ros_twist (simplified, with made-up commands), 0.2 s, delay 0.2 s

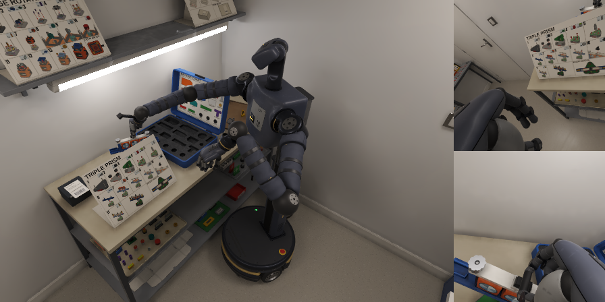R 683 -394 215, 23 1 -97, 2 -100 0, 12, tips 15 29 123, 17 66 124, 6 45 62, -10 43 56, -22 42 51. L 436 203 389, 0 0 -100, -94 34 0, 21, tips 15 -29 125, 24 -65 125, 7 -65 125, -10 -41 66, -21 -39 60. Base. Camera 726 1015 1192, -31 -70 -64, -92 39 2

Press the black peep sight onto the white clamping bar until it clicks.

right_twist: {linear: {x: 0.001, y: 0.001, z: 0.006}, angular: {x: 0.00, y: 0.00, z: 0.00}}
right_gripper: {position: 0.000}
right_thumb: {thumb_x: -0.002, thumb_y: -0.044, thumb_z: 0.030}
right_index: {index_x: -0.005, index_y: 0.044, index_z: 0.035}
right_middle: {middle_x: 0.000, middle_y: 0.000, middle_z: 0.000}
right_ring: {ring_x: 0.001, ring_y: 0.004, ring_z: -0.005}
right_little: {little_x: 0.000, little_y: 0.000, little_z: 0.000}
left_twist: {linear: {x: 0.000, y: 0.000, z: 0.000}, angular: {x: 0.00, y: 0.00, z: 0.00}}
left_gripper: {position: 0.022}
left_thumb: {thumb_x: 0.000, thumb_y: 0.000, thumb_z: 0.000}
left_index: {index_x: 0.000, index_y: 0.000, index_z: 0.000}
left_middle: {middle_x: 0.000, middle_y: 0.000, middle_z: 0.000}
left_ring: {ring_x: 0.000, ring_y: 0.000, ring_z: 0.000}
left_little: {little_x: 0.000, little_y: 0.000, little_z: 0.000}
cmd_vel: {linear: {x: 0.000, y: 0.000}, angular: {z: 0.00}}
